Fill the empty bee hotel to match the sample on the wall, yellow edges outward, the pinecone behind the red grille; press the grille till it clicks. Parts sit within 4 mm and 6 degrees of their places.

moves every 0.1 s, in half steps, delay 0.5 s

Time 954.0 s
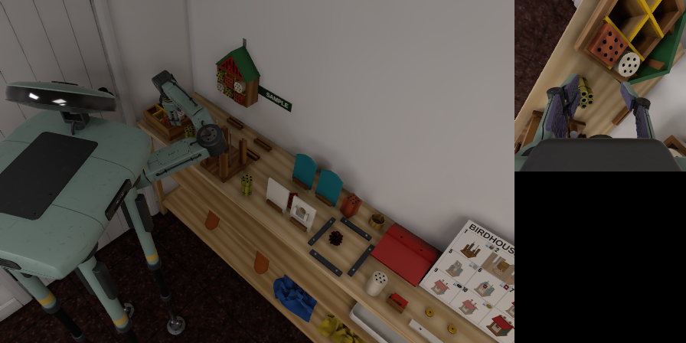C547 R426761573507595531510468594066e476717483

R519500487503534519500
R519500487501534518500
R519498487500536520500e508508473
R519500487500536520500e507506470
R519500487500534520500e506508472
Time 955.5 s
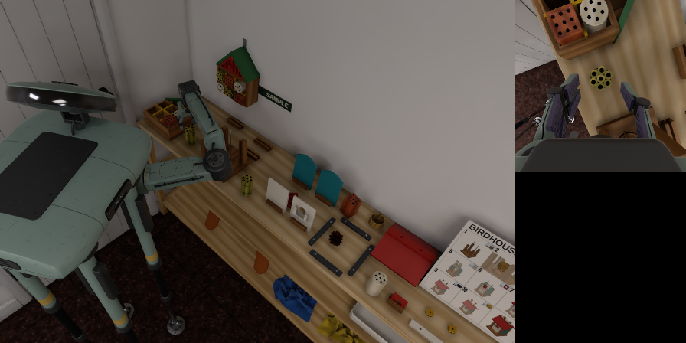C547 R441762563488594533591497541066e482726462

R500500500500500500491
R498508504
R497518507499500502500
R496528509
R495534511e500510509
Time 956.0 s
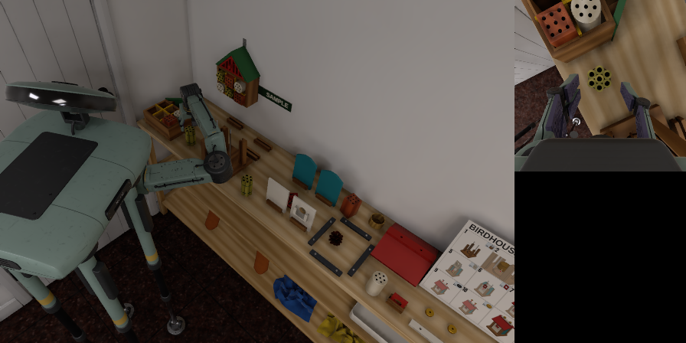C547 R441765564488593534593499536066e483728462

R495532511
R496524509
R498512504
hold
hold
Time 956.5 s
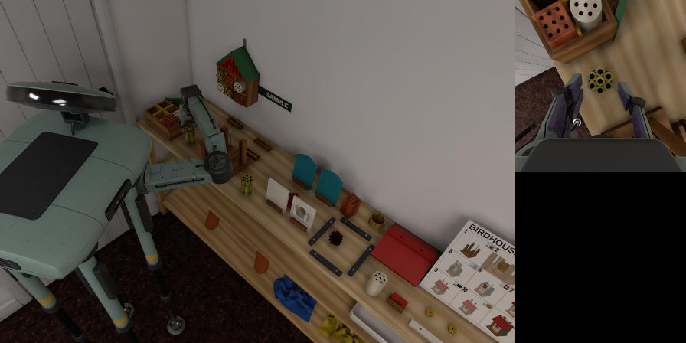C547 R441768565487593533593500536057e483730463

R500500500500500500460
R500500500500500500460
R500500500500500500460
R500500500500500500460
R500500500500500500490
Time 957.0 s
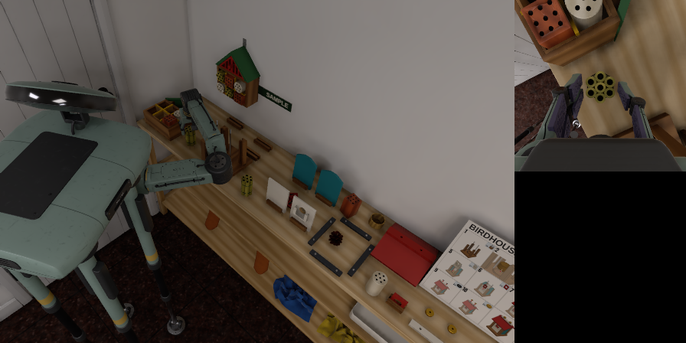C547 R440773566487593533593500536057e483732464

R500500500500500500490
R500500500500500500490
hold
hold
hold
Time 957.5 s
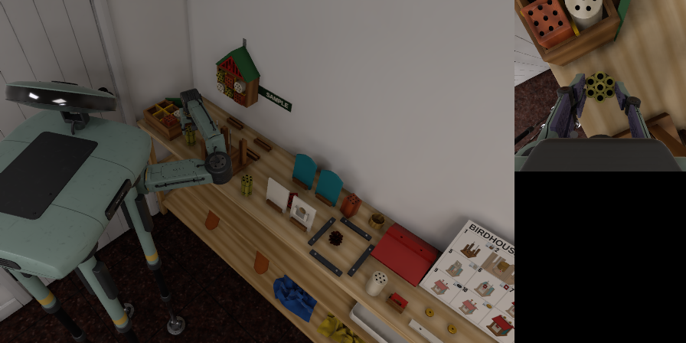C547 R440773566487593533593500536047e483732464

hold
R500488500
R499472502
R496446505501498498500
R490424508500496496500e490456522
R477412518498490490500e483436538
R463410527498482486500e475432555
R450416539500478485500e468436567
R437426546501476487500e462446575
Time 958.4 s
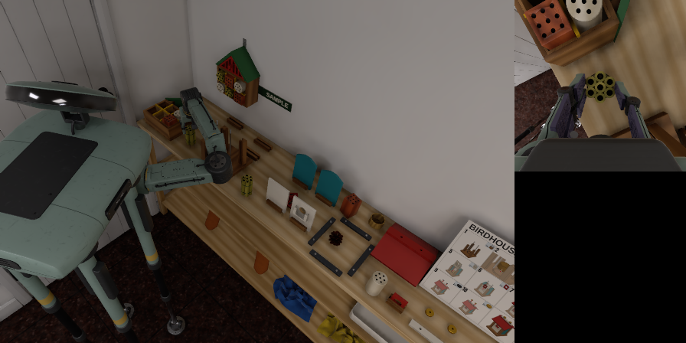C547 R440770567487593533593500536046e483729465

R426442552501474494500e459460580
R420456556500472500500e460480583
R415474558499472508500e459498585
R411490561498470514500e460512583
R421514554498474514500
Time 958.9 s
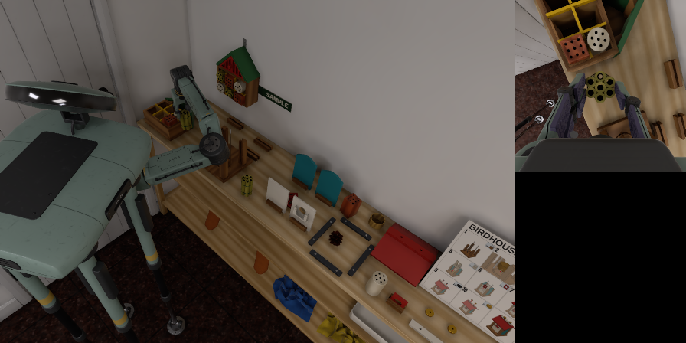C547 R433750572491595531588493546046e478716475

R437532542501480513500
R463538523500488509500
R485532509
R497518501
hold
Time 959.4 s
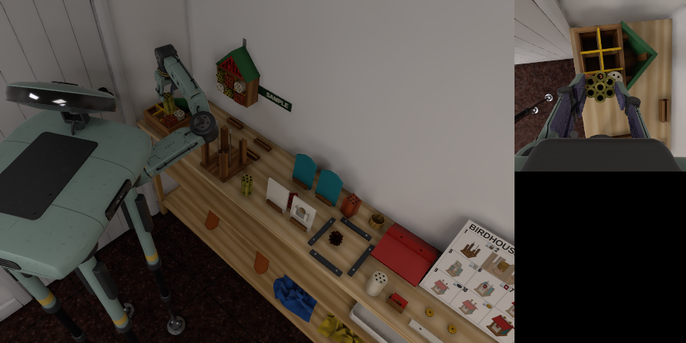C547 R409740588480594526572497569046e465713501

hold
hold
R498514499
R496526498
R498530499e507512494
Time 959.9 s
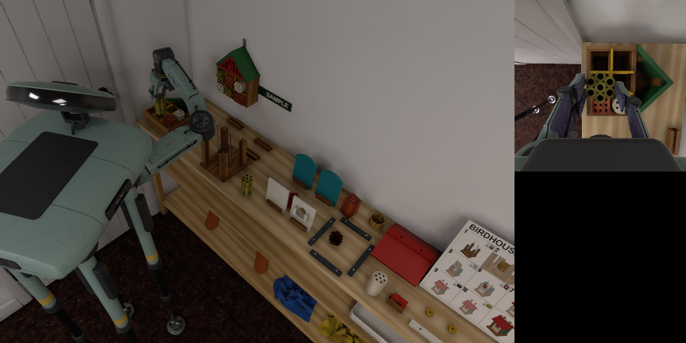C547 R402747592473593524567500574046e464718505

R501522498e508510493
R502514501e503506497
R504510506e503506499
R502514505e503508499
R502518501e503508499
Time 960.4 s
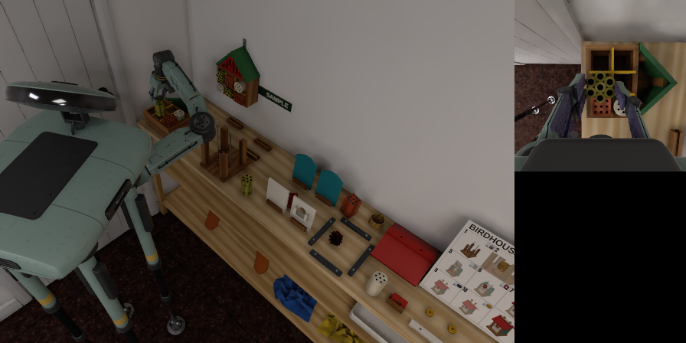C547 R402750592473593524567500574046e465720505

R499526497e506514496
R499534497e505516498
R498544499e509524495
R500548500e509526495
R500552500e509526495
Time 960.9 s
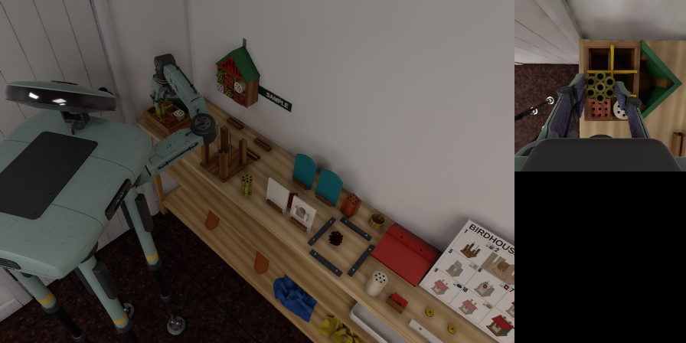C547 R403755593473593524567500574046e466722505

R500546500e506522496
R500534500e507518494
R500522500e503512497
Re500502500
hold
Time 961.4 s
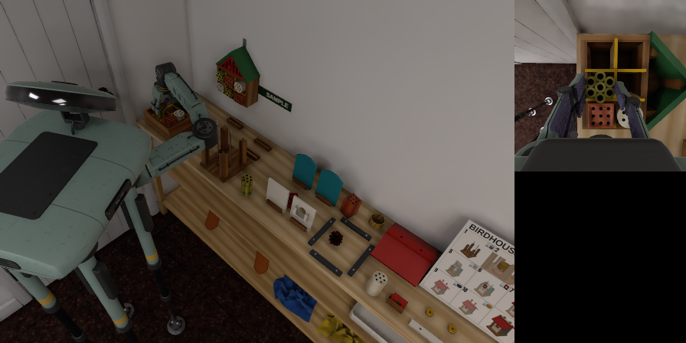C547 R402765592473593524567500574046e467726504

R500502500499498502500
hold
R500502500500500500500
hold
hold
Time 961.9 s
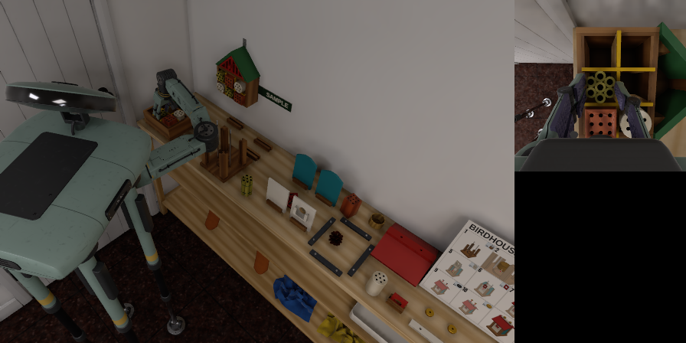C547 R402771592473593524567500574046e468730504

R500502500500500500510
R500502500500500500508
R500502500
hold
hold
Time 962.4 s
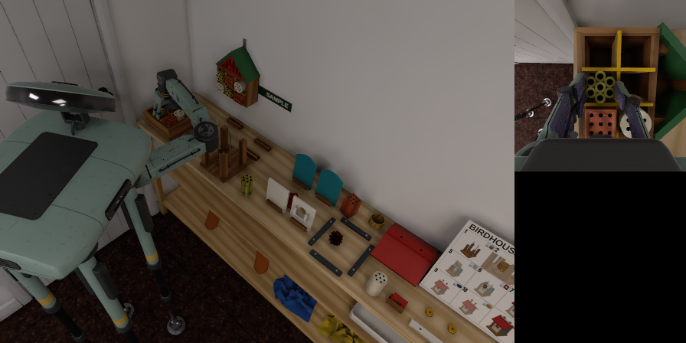C547 R402771592473593524567500574046e468730504

hold
R500488500
R502470501
R511442500500504496500e495460498
R522422499501510492517e492440494
R543416497503518484500
R561422497505526478500
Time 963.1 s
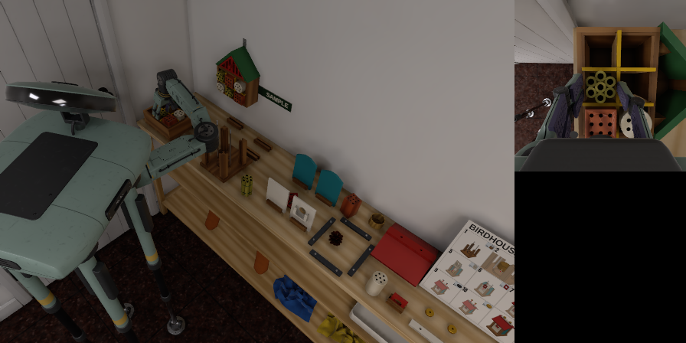C547 R402771592473593524567500574054e468730503

R574430496506532476500
R581430495505534478500
R581432495506532483500e501468478
R575438494506530487500e502478481
R554456496505522494500
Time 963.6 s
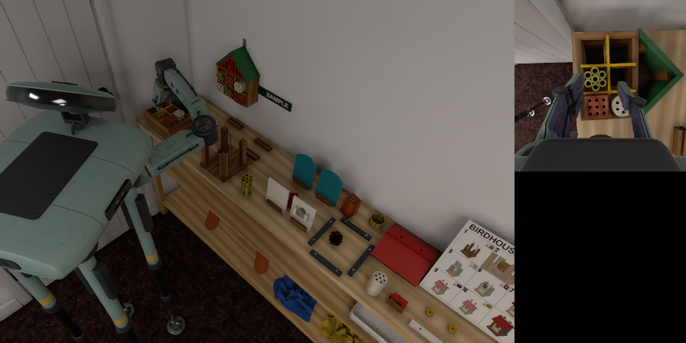C547 R407757592480594527572495570058e467720502

R534472498502514495500
R515486500
R504496502501502498500
hold
hold
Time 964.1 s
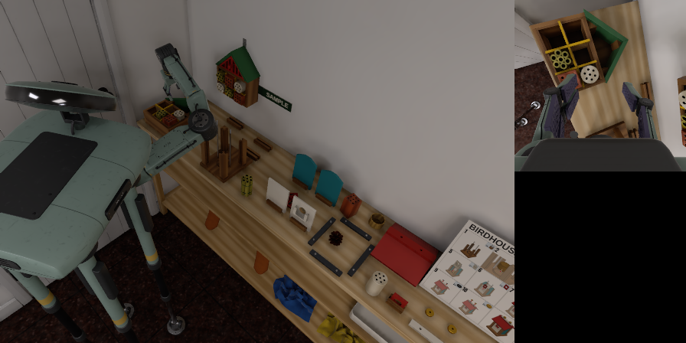C547 R427739591505594534586479546071e467709495

R500500500
B500499495
B500498487
B500498476
B500497466
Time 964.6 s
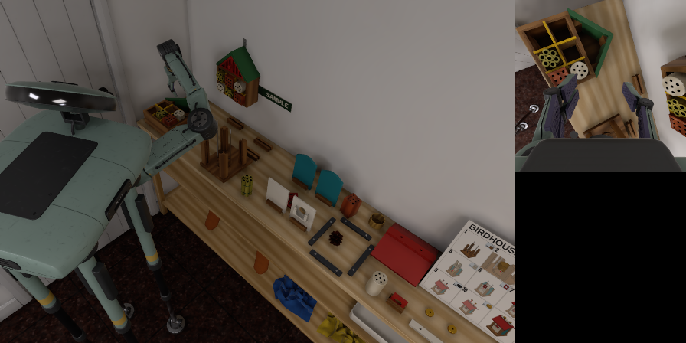C547 R432735591509593535588476540071e467706494

B500496457
B499495450
B499494441
B499493435
B500493428
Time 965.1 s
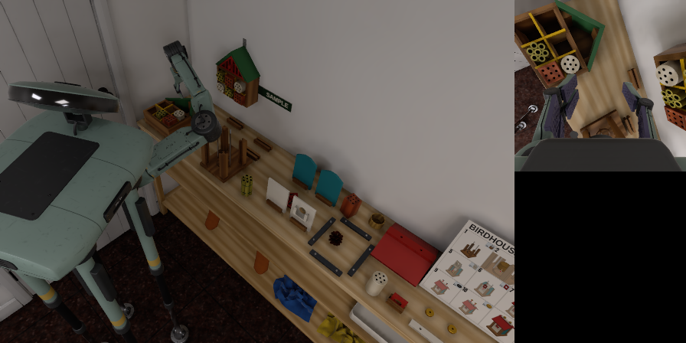C547 R444735587511593534591476535071e473706488

B499493424
B499492420
B499492418
B499492417
B499492419
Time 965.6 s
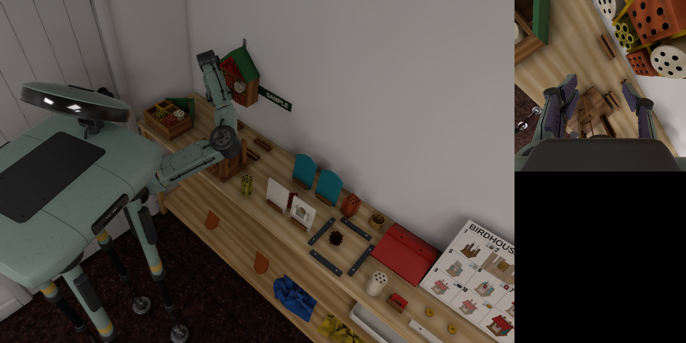C547 R481735571517593531596476517071e489706471

B499492420
B499493423
B499493426
B500493431
B500494438
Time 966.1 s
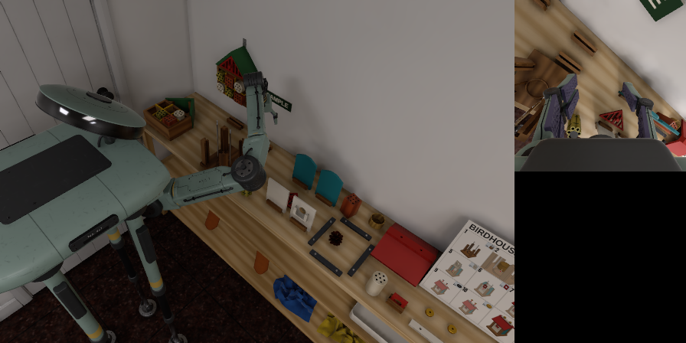C547 R531735533525593525597477489071e509707436

B499495446
B499496454
B500496463
B500497472
B500498482
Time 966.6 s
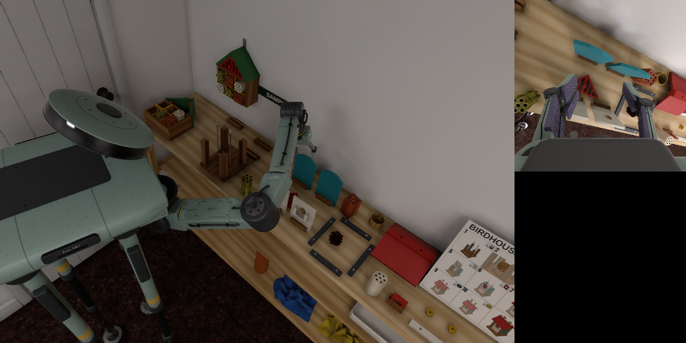C547 R565735487531593518590477464071e518707399

hold
hold
hold
hold
hold
